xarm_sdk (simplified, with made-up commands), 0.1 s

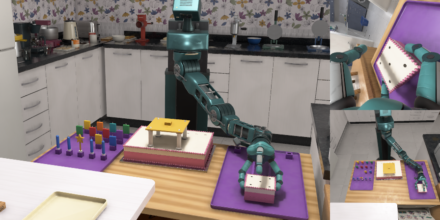R 809 257 68, 86 -12 -50, -48 16 -86, 101, tips 0 -56 153, 52 30 152, -52 30 152. Base. Camera 1989 38 653, -95 -7 -29, -8 100 1
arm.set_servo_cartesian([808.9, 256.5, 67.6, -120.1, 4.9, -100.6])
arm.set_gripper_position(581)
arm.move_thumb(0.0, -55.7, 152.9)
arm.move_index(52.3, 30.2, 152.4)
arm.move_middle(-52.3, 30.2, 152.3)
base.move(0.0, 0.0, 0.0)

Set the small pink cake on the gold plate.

arm.set_servo_cartesian([808.6, 256.2, 77.4, -120.1, 4.9, -100.6])
arm.set_gripper_position(495)
arm.move_thumb(0.0, -56.4, 152.9)
arm.move_index(41.8, 23.7, 152.4)
arm.move_middle(-41.8, 24.2, 152.3)
